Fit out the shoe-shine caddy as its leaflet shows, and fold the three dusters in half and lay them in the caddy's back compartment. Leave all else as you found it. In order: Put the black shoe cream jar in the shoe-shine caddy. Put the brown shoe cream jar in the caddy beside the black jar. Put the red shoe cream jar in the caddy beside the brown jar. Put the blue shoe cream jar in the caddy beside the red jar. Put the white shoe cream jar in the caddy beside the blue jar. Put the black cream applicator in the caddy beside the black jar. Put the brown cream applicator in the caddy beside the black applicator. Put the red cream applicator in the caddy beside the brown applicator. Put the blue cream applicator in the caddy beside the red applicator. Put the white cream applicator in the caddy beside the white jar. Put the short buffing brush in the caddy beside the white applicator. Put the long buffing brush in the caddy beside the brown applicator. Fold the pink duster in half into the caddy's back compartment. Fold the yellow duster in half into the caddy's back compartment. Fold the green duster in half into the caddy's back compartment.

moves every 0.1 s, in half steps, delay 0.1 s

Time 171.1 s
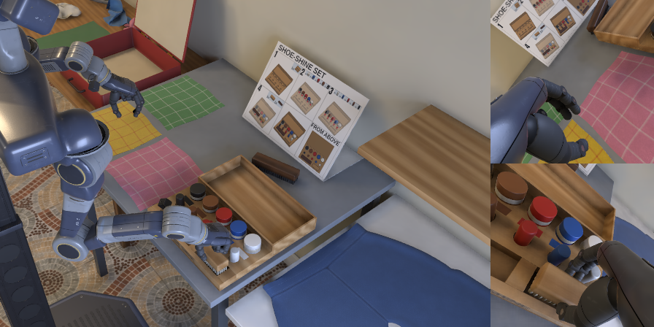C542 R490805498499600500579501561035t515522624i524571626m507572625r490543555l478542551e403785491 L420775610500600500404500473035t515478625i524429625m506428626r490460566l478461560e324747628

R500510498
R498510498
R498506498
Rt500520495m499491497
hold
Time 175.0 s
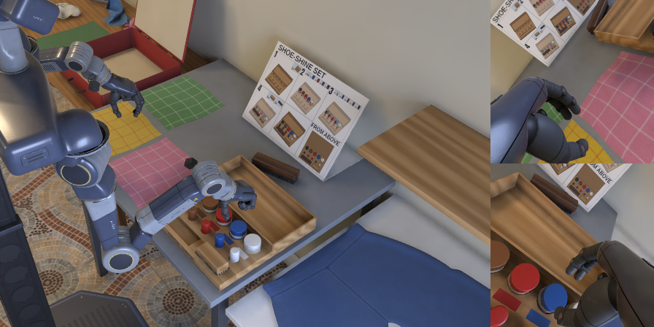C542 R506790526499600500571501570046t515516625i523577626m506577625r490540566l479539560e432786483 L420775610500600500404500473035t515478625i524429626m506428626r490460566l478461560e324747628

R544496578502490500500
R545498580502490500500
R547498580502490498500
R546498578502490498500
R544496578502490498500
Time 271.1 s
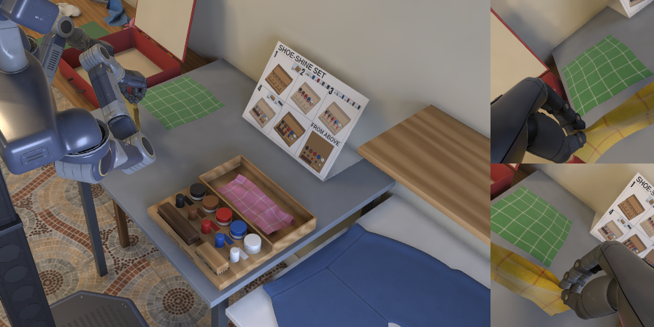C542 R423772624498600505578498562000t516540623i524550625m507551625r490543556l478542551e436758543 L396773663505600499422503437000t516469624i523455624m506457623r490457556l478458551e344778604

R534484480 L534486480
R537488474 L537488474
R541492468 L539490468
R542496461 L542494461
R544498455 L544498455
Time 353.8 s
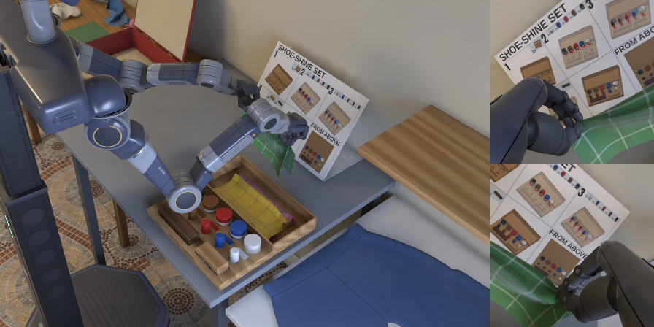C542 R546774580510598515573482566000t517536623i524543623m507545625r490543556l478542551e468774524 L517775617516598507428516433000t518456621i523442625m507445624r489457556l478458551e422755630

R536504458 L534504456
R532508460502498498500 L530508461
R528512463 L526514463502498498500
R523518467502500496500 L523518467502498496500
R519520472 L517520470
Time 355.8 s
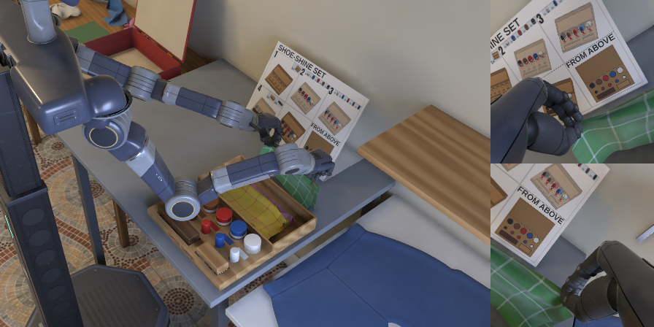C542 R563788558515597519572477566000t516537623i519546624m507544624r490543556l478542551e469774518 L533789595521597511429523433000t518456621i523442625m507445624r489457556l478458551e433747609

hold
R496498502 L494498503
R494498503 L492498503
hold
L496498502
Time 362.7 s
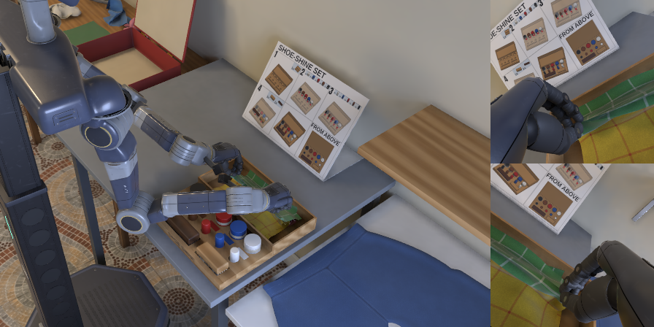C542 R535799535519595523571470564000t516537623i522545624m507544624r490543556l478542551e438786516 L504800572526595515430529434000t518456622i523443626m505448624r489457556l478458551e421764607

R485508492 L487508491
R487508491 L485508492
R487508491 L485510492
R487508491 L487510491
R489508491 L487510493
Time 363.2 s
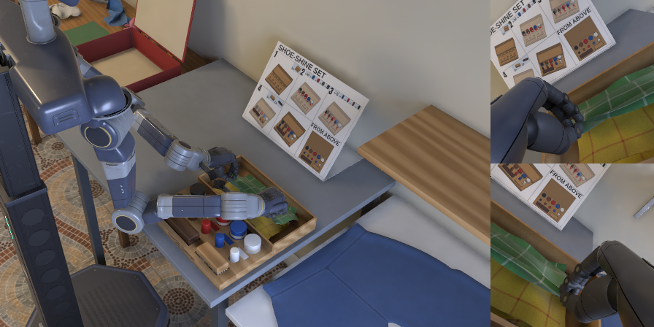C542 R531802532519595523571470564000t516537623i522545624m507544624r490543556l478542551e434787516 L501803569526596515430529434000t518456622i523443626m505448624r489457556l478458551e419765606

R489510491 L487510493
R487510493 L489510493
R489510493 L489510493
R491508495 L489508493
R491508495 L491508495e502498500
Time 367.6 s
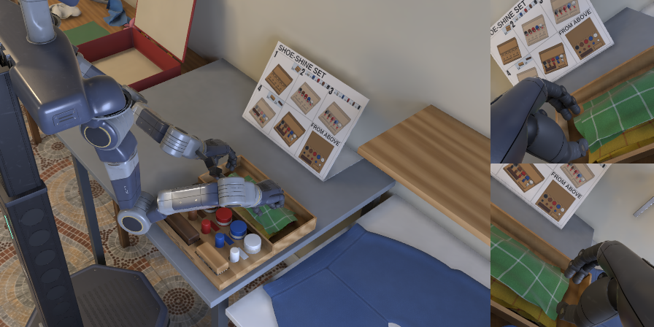C542 R527790529512598517572480566033t515523625i524571625m506571625r490540566l479539559e440786515 L496791565519598509429520432034t515478625i524429625m506429625r490460566l479461559e422762605

R494462499495500507500 L494462497495500507500e514482503
R494468499495500507500 L494466497494500505500
R494470497496500504500 L494470499496500504500
R494474499496498504500 L494474499496500504500
R494476499 L494478499
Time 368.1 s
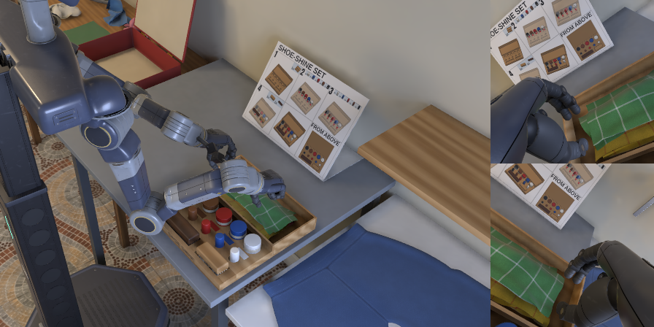C542 R525781528507599512573487567033t515523625i524571625m506571625r490540566l479539559e448784513 L495782564513599504428512432034t515478625i524429625m506429625r490460566l479461559e425759605

R494482499498500502500 L494484499498500502500
R496486498498500502500 L496486498498500502500
R496490500498500502500 L496488500498500502500
Re505496491
R498496500 L498496500
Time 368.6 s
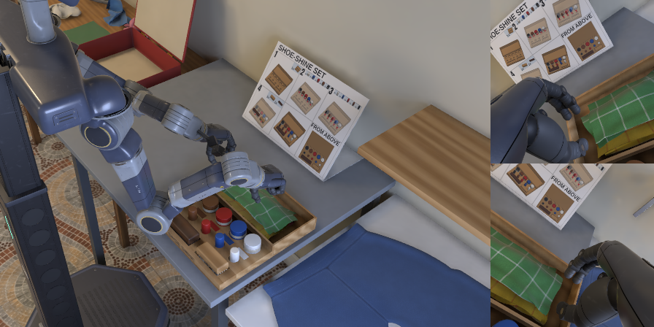C542 R525777527504599510573490567033t515523625i524571625m506571625r490540566l479539559e453782512 L494778564511599502428509431034t515478625i524429625m506429625r490460566l479461559e426757605

hold
hold
hold
R498498502t500493500i500507500m500507500 L498500502t500508500i500493500m500493500
R498500504t500485500i500514500m500515500 L500500504t500514500i500486500m500486500
R503500506i500513500 L503502506
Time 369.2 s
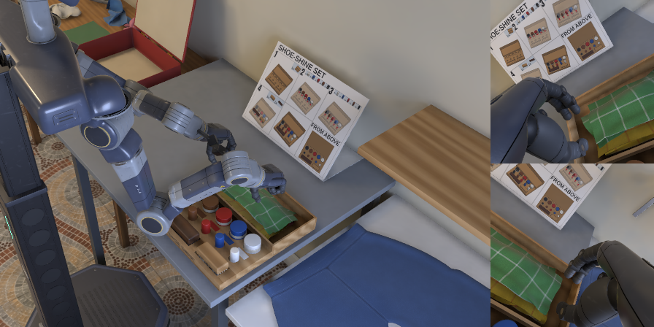C542 R525777527504599510573490567036t515522625i524572625m506572625r490540566l479539559e453782511 L494777564511599502428509431037t515479625i524427625m506427625r490460566l479461559e427757605

R505502508500500502500m500508500 L505502508498502500500
R509502511 L509502511
R512504515500502502500 L513504513498502500500
R516506516 L516506516498502500500
R518506520500502502500 L518506518498502500500
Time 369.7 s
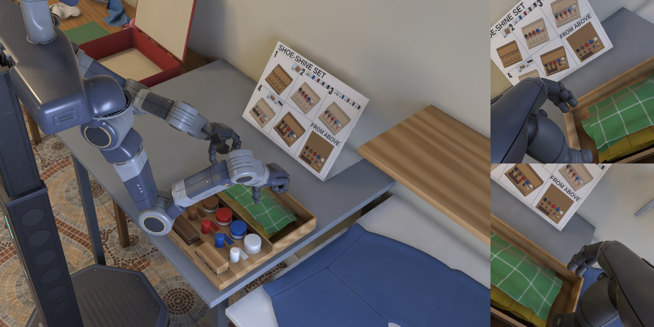C542 R527778530502599510574492567063t515508625i524585625m506586625r490540566l479539559e454781511 L497779566510599501427508432062t515491625i524415625m506415625r490460566l479461559e426757606

R520506522498502502500 L522508522496502500500
R523508524498502504500 L527508523
R527510529500502504500 L529508525496502500500
R529512531500502502500 L531510527496504500500
R531514531500502502500 L533514531496504498500
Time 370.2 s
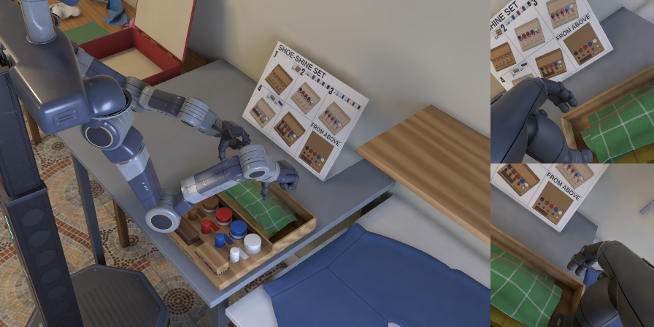C542 R534781536499600510575494566063t515508625i524585625m506586625r490540566l479539559e458780513 L505781572509600498426505433062t515492625i524415625m506415625r490460566l479461559e427756609

R534516533500502504500 L533514531496504498500e506490517
R534518533 L533516531
R531520531500502502500 L535518530498502500500
R529522529 L531524529498502500500
R529524529500502500500 L529524527498502498500
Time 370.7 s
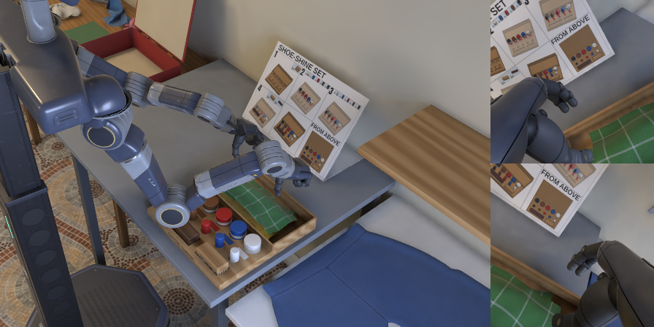C542 R543785544496599510576497565063t515508625i524585625m506586625r490540566l479539559e464777515 L514785579509599495424503435062t515492625i524415625m506415625r490460566l479461559e428754612

R527526525 L525526524
R522528522 L522528522
R516528516 L518528516
R511526513 L511526513
R509524509500500500500 L507524509
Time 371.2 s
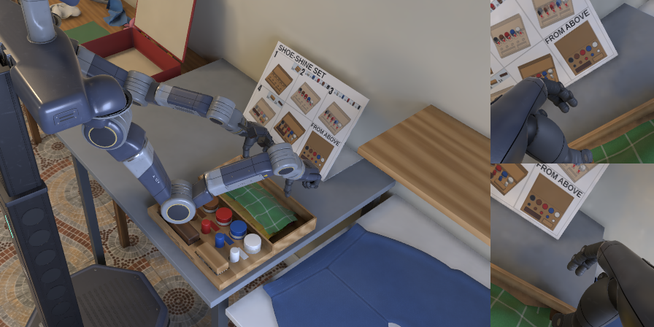C542 R551794551495599510577498564063t515508625i524585625m506586625r490540566l479539559e466776517 L522794586508599494423502436062t515492625i524415625m506415625r490460566l479461559e428753612

R505522508 L505524508
R503520508 L503520506
R501518506 L502516504
R502514502 L500514504
R500510502 L500510504
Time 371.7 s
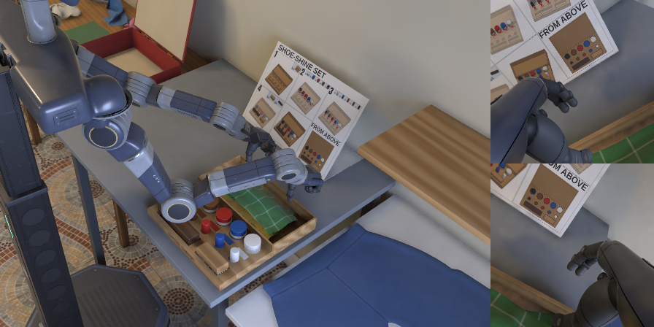C542 R553800553495599510577498564063t515508625i524585625m506586625r490540566l479539559e466776517 L524800588509599494423503436062t515492625i524415625m506415625r490460566l479461559e428753611

R498504502 L498506502
R498502502 L498502500
R498500500
hold
hold
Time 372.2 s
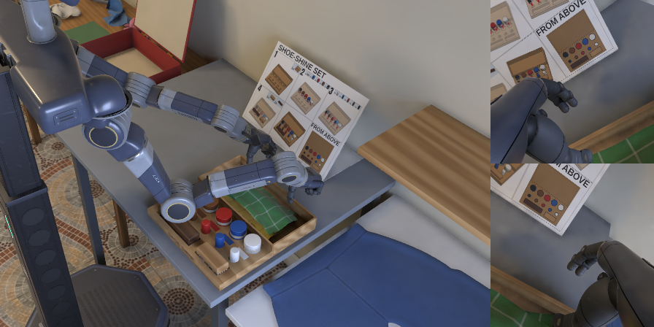C542 R554802553495599510577498564063t515508625i524585625m506586625r490540566l479539559e466776518 L525802588509599494423503436062t515492625i524415625m506415625r490460566l479461559e428754610

Lt500507500i500493500m500493500
R498500500 L496500502
R498502500 L498502502
R500504502 L498504502
R500506502 L498506502500500502500
R502506502 L498508504
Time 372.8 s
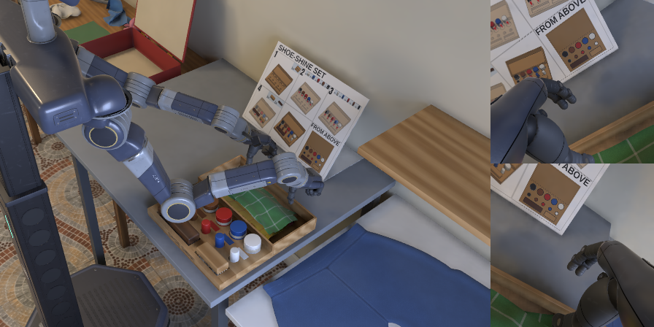C542 R554803553495599510577498564063t515508625i524585625m506586625r490540566l479539559e466776518 L525803589509599494423503436075t515498625i524408625m506408625r490460566l479461559e428754610

R502508502 L500506504
R502508502 L500508502502500500500
R500508502 L500508502
R500508502 L498510502
R500508502 L496510502500500502500
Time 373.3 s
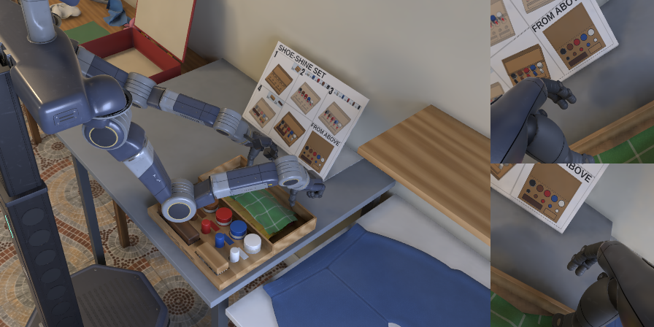C542 R555806553495599510577498564063t515508625i524585625m506586625r490540566l479539559e466776518 L526806589508600495423503436076t515499625i524408625m506408625r490460566l479461559e429753609

R500508502 L496510502
R498510500 L498508502
R498510500 L498508500
R498510500 L496510500
R498508500 L496508500
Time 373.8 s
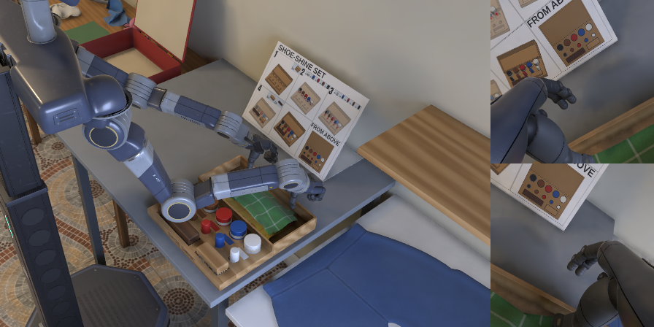C542 R556809554495599510577498564063t515508625i524585625m506586625r490540566l479539559e466776518 L526809590506600495423502436076t515499625i524408625m506408625r490460566l479461559e429753608

R496508500 L496510500
R496508500 L496510500
R498510500 L496510500
R498510500 L496508500
R498508500 L498506500
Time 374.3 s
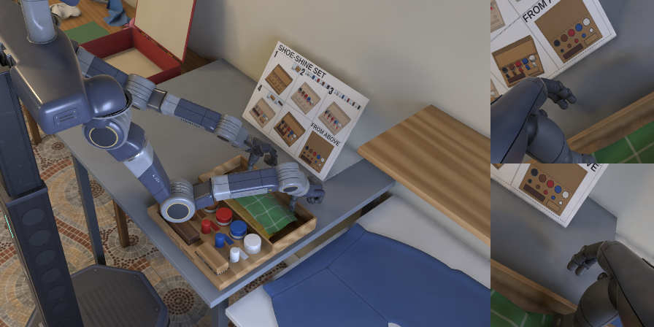C542 R556812554495599510577498564063t515508625i524585625m506586625r490540566l479539559e465776518 L526812590506600495423502436076t515499625i524408625m506408625r490460566l479461559e429753607

R496504500 L496506500
R496502500 L496502500
hold
hold
hold
R498500502 L498500502
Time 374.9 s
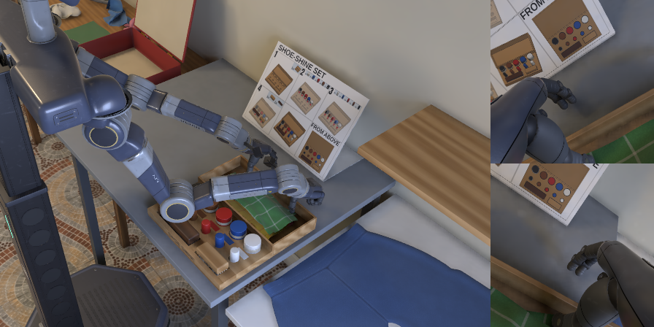C542 R556814554495599510577498564063t515508625i524585625m506586625r490540566l479539559e465776518 L526813589506600495423502436076t515499625i524408625m506408625r490460566l479461559e429753606

R498502502
R496504500 L496498500
R496502500 L496498500
R496502500 L496500500
hold
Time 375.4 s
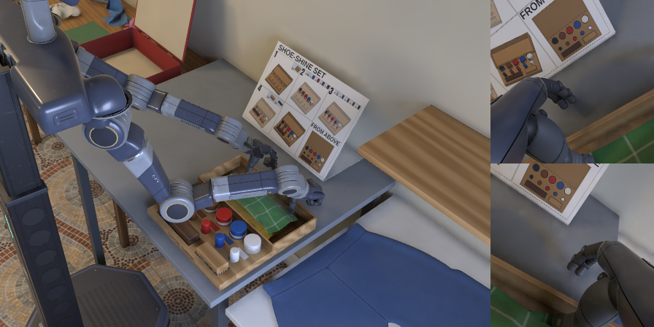C542 R556814554495599510577498564063t515508625i524585625m506586625r490540566l479539559e465776518 L526814590507600495423502436076t515499625i524408625m506408625r490460566l479461559e429753606

R496504500 L496500500
L498502500
Rt501501500
hold
L496500500t500499500
L496502500
hold
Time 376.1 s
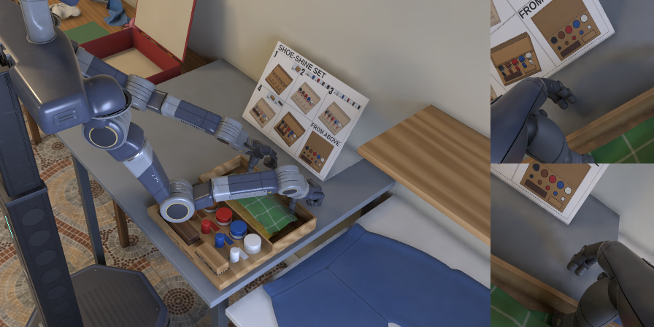C542 R556815554495599509577498564063t515508624i524585625m506586625r490540566l479539559e465776518 L526814589507600495423502437076t515499625i524408625m506408625r490460566l479461559e429753606

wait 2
L496500502
R498502500 L494502503
R500504498 L490502503
R500502496 L488502505t500499499
R500502496 L488502505
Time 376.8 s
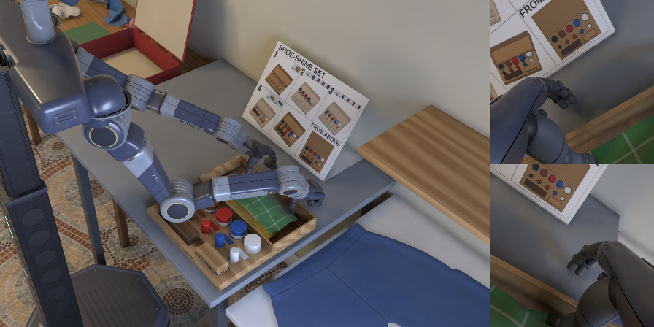C542 R556815553495599509577498564063t516508624i524585625m506586625r490540566l479539559e466776518 L525814590506600494423502437075t516498625i524408625m506408625r490460566l479461559e429754607

R500504496 L488502505
R499504494t498501499 L490502505t499500500
R501502494 L490504505
R501502494t496500500 L490504505
R501502494t496500500 L488504505t498500500
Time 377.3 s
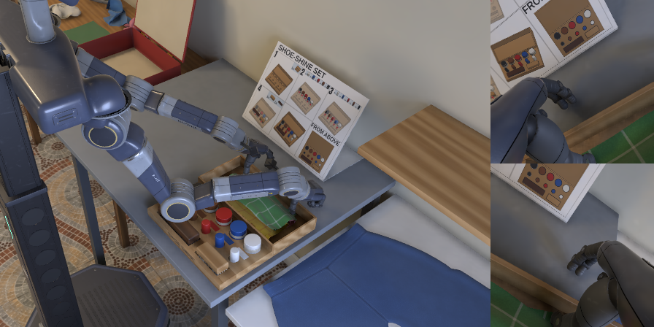C542 R557815552494599509577498564062t517509624i524585625m506586625r490540566l479539559e466776518 L523814591507600494423502436074t517497624i524408625m506408625r490460566l479461559e427756609

R499504494500500498500 L487506505
R499504494t496500500 L488506505t497501501
R501504492t495500500 L488506505
L488506505t496501500
R501504494 L488508505t496501500
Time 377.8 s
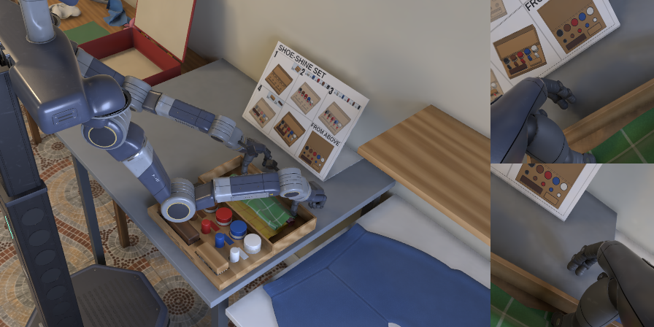C542 R558815551495599509577498564062t516509624i524585625m506586625r490540566l479539559e466775518 L521814591507600494423501436075t517498625i524408625m506408625r490460566l479461559e425758611

R499506494 L488508505
R499504494t495500500 L488506505t496500500
Lt495500500
Rt496499501
hold
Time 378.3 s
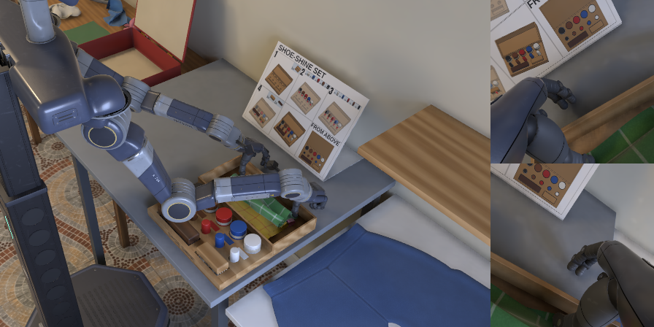C542 R558815550495599509577498564062t514508624i524585625m506586625r490540566l479539559e467775517 L520814592506600494423501436076t515499625i524408625m506408625r490460566l479461559e424759612

Lr500499501
Lt497499499
hold
Rt497499499
R498504498 L494504503
R498500498 L494502503t498498500
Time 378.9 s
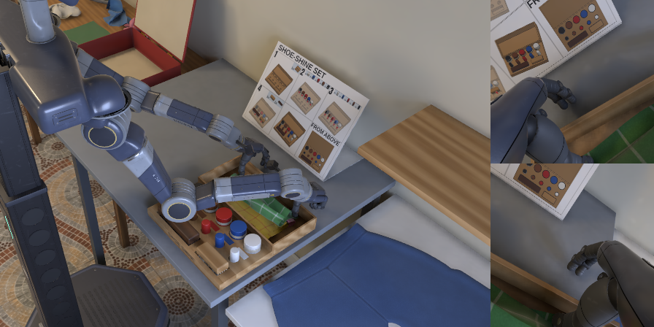C542 R558814550495599509577498564062t514508625i524585625m506586625r490540566l479539559e467775517 L520814592506600494423501436076t514499624i524408625m506408625r490459566l479461559e424759612

R498494498 L496496502
R496488498 L496490502t500498500r500501501
R496480498t501500500 L496482500r500501500
R496476498t503500500 L496476500t502500500
R496472500 L496472500
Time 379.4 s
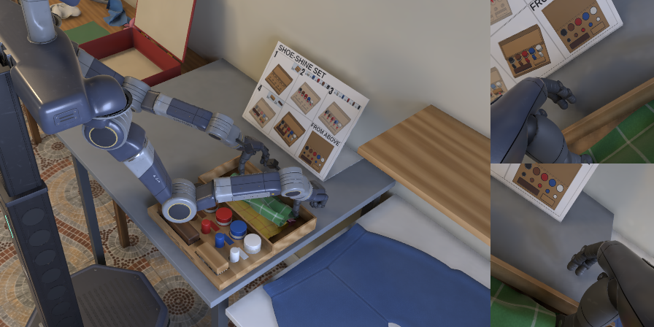C542 R558812550495599509577498564063t512508624i524585625m506586625r490540566l479539559e467775517 L520812592506600495423502436074t513497624i524408625m506408625r490460567l479461559e424759613

R496468500 L498470498t502501500
R496464498 L498466498
R496460498 L496464498
R492460497 L492462497
R489460495 L489462495
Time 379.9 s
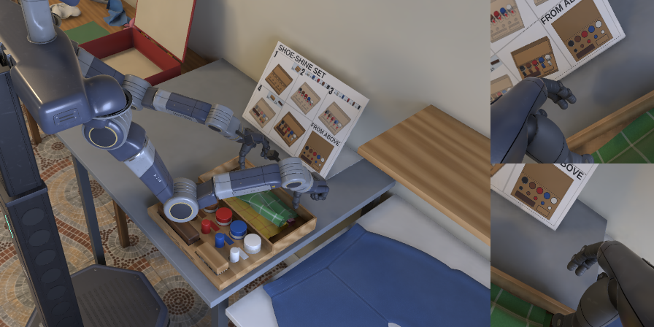C542 R558803550495599509577498564063t515508624i524585625m506586625r490540566l479539559e468774517 L519804592507600495423502436075t515498624i524408625m506408625r490460566l479461559e424758614

R485464492 L489464491502500500500
R481466488500500498500 L487466487
R476472486 L484470484
R474474483 L480472482
R472476481 L476474478502500500500
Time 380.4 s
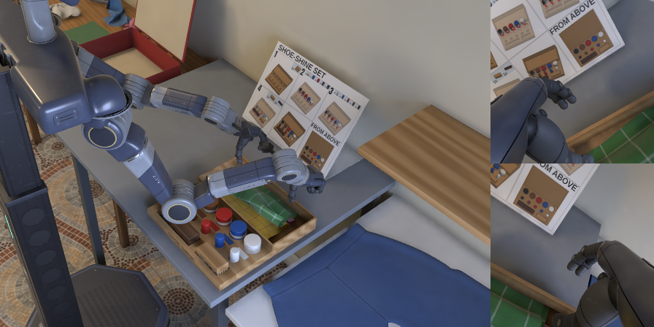C542 R553794547496600509577497564063t515508624i524585625m506586625r490540566l479539559e467775516 L516795589507600496423503436075t515498624i524408625m506408625r490460566l479461559e425758614

R470478481498500498500 L475478476
R468478479 L473480475502500500500
R465480478500500498500 L471480473
R463480478 L471480471502500500500
R463480478500500498500 L471482471e503496494
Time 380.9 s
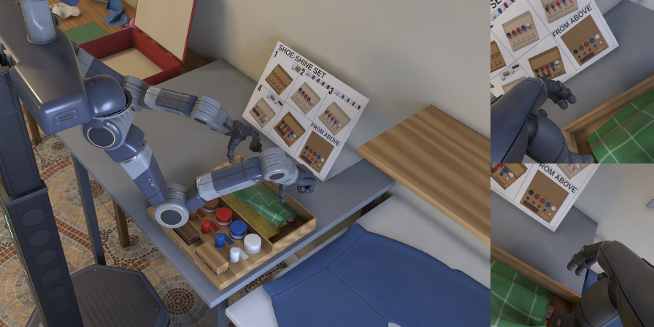C542 R545789541498600509577496564063t515508624i524585625m506586625r490540566l479539559e463778515 L510789582507600497423504436075t515498624i524408625m506408625r490460566l479461559e424759613

R465482476 L471482471502500500500e505496493
R465482478 L473480473
R468482479498500498500 L473482475502500500500
R470484479 L476484478
R470486481 L478486478
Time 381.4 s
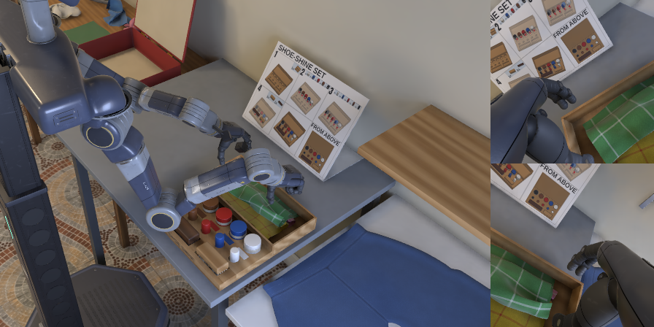C542 R537784534500600508577495563063t515508624i524585625m506586625r490540566l479539559e458780513 L503784574508600499423506436075t515498624i524408625m506408625r490460566l479461559e424759611

R474486485 L480488482
R479488488500500498500 L482488486502500500500
R483490490 L487492487
R485492492 L489492489
R489494493 L489494493
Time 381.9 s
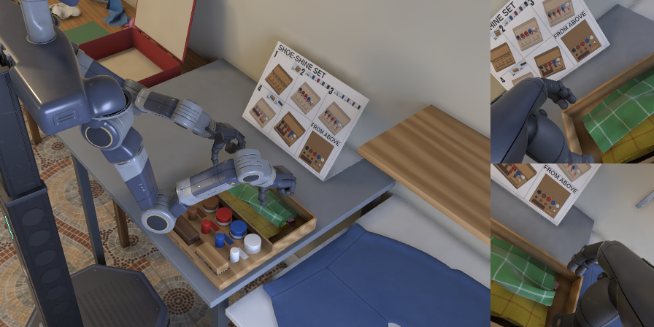C542 R531781531501600508577494563063t515508624i524585625m506586625r490540566l479539559e455781513 L499782570508600500423506436075t515498624i524408625m506408625r490460566l479461559e425759608

R491496495 L491496495
R494496499
hold
hold
Rt500503500i500497500m500497500 L494496503t500501500m500499500
Rt500511500i500488500m500489500 L492496505t500510500i500491500m500491500
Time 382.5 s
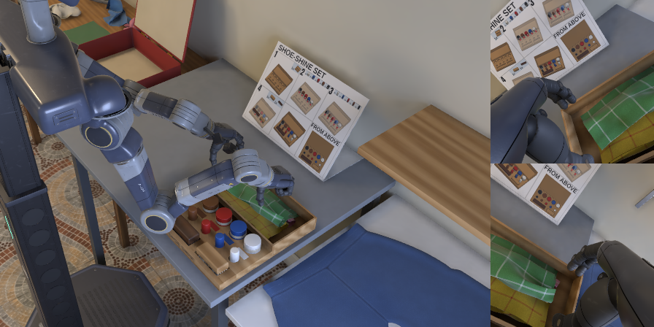C542 R530781530501600508577494563063t515508624i524585625m506586625r490540566l479539559e455781512 L498781569508600500423506436075t515498624i524408625m506408625r490460566l479461559e425759608

R496500500t500512500m500488500 L489496507500498500500t500514499i500486499m500486500
R496502500t501506500i500498500m500498499r500500499 L483496512t500512499m500488500
R498502502500498498500i500498500m500498500r500499500 L477494514
R498502502t500499500i500499500m500499500r500499500 L474494519
R496504504t500508499i500494499m500493499r500500499l500500499 L468492523500498500500
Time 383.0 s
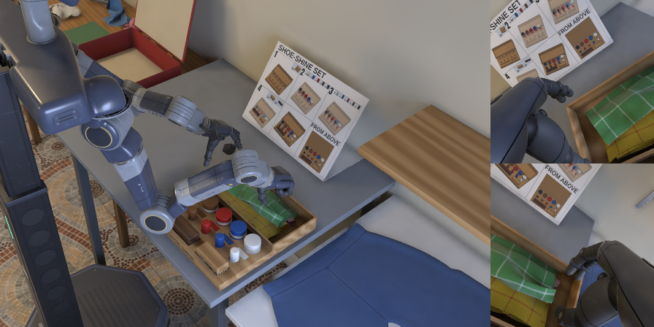C542 R530781530501600508577494564044t515517624i524576625m506577625r490540566l479539559e454781513 L494780571508600500424506436096t515512623i524394624m506394625r490460566l479461559e423761610

R496504504502500500500t500502500i500498500m500497500r500501500l500499500 L465490528
R496504504t500506500i500497500m500497500r500501500 L459488529502498502500
R496506502502498498500t501511498i499494499m500495499r500501498l501500498 L453488533502498502500e483512526
R498508502t500499500i500501500m500501500r500500501l501500500 L450488538e477514531
R498506504502500498500r500500501 L446486542500496500500e473518529
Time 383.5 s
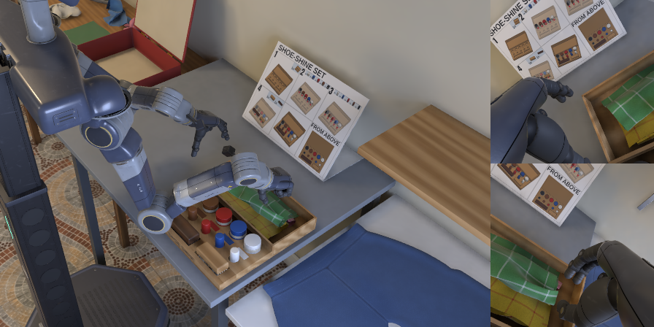C542 R530783531502600509576493565027t516527623i523569624m506569624r490541565l479539558e453782513 L484777580507600501425506434096t515512623i524394624m506394625r490460566l479461559e418765615

R496506504 L446486540e467526514
R496508504502498498500 L448484538e448548469
R498508504 L446486540500498502500e428562431
R498510504502498498500 L438490545502496502500e424554428
R497510506502498496500 L435492549502494502500e430540445
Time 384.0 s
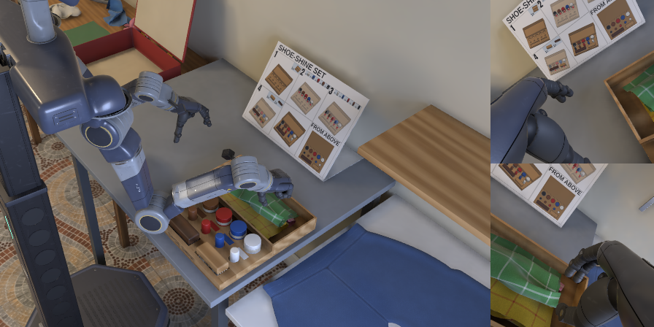C542 R531786532503599510575491565037t515521624i524573625m506573625r490541566l479539559e451783513 L470774590507600500426505432096t515512623i524394624m506394625r490460566l479461559e405775612

R497512506 L435494551e437530460
R497512508502498498500 L435496551502496502500e443522476
R499514508502498498500 L435498551502496502500e446518488
R499514506502498498500 L437498549502496502500e447516494
R498516504502498498500 L437500547502496500500e448514500
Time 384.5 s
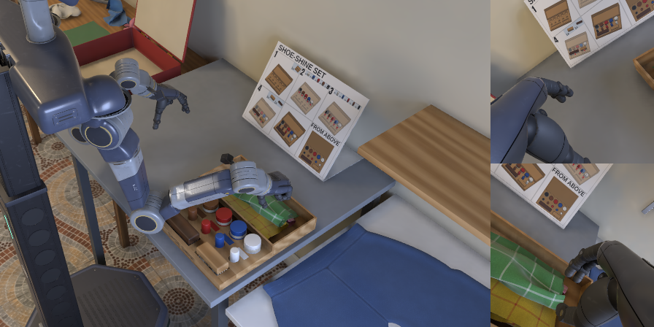C542 R531790534505599512574488567037t515521624i524573625m506573625r490541566l479539559e448784514 L453772604506600501429505430096t515512623i524394624m506394625r490460566l479461559e388784603

R496516504502498496500 L437500547502496500500
R496514504 L435502549502496502500
R498510504502500498500 L435502549502496502500
R498512504 L437502549500496502500
R498512504502498498500 L437502549500496502500
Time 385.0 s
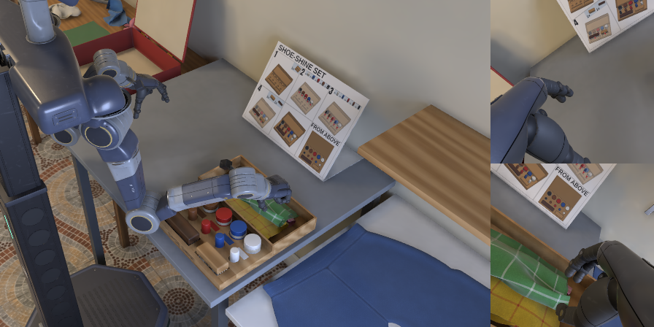C542 R531794535507599514573485567037t515521624i524573625m506573625r490541566l479539559e445785515 L436773617505600503432506427096t515512623i524394624m506394625r490460566l479461559e373787604

R496510504 L439502547502496500500
R498508502 L455502531502496500500
R498508502502500498500 L481500512
R498508502
L500500500
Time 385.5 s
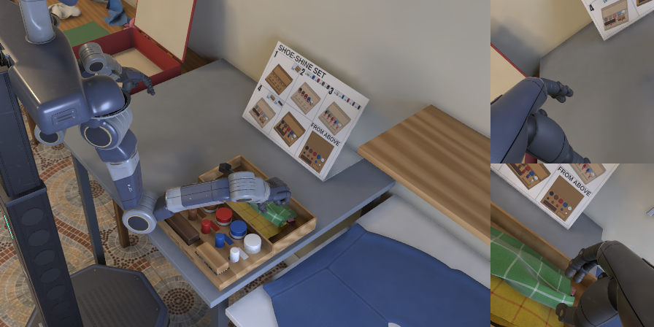C542 R531797536508599515572484568037t515521624i524573625m506573625r490541566l479539559e443785515 L425773626505600503434506425096t515512623i524394624m506394625r490460566l479461559e360787604

hold
hold
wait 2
R500500500
R500504500498498502500
R500508502
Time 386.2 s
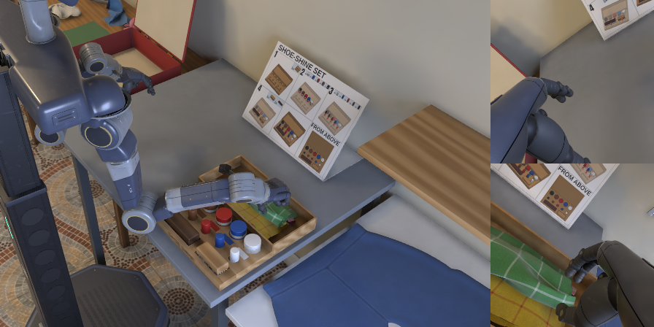C542 R531797536508598515572483568037t515521624i524573625m506573625r490541566l479539559e442785515 L425773626504600503434506425096t515512623i524394624m506394625r490460566l479461559e360787604

R500510502496498502500
R502512502496498502500
R502514502496496502500
R502516502498496502500
R502518502498498502500
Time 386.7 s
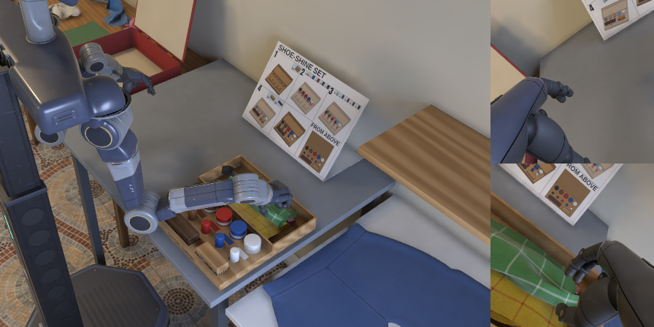C542 R532801536505599512570487570037t515521624i524573625m506573625r490541566l479539559e444785515 L425773626504600503434506425096t515512623i524394624m506394625r490460566l479461559e360787604

R502518502498498502500
R500518502
R498516500
R498516500
R498514500
